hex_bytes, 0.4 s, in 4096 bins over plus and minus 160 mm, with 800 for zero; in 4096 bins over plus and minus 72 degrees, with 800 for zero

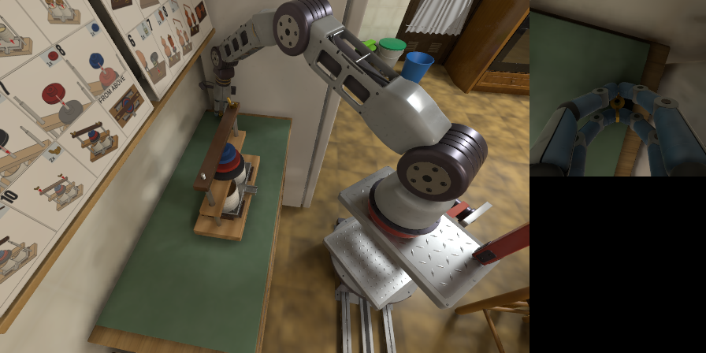R -192 653 863, -20 98 3, -10 -6 99, 0, tips 19 -5 146, 18 7 146, -18 5 146, -18 -8 145. Base. Camera 688, 0 79 61, 100 0 0

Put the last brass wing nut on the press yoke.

7B770C6C17EC7FF6D5FF7800800800800800800800800800800800800800800800
